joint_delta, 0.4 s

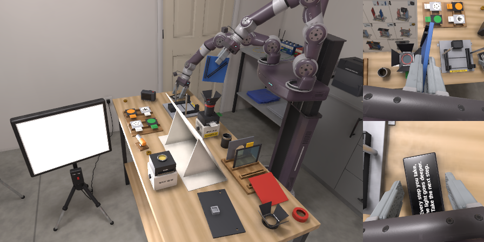R joints 22 79 9 54 -132 -29 -93, 620 -330 24, 39 23 -89, 50 -87 0, 73. L joints -25 1 10 117 135 -25 64, 470 73 406, 60 6 -80, 5 -100 -3, 10. Torso joints 815. Base. Camera 825 1283 810, -13 -84 -53, -99 12 4

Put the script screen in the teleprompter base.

R499500499500498499503458 L500500500500499500501490 B500500500
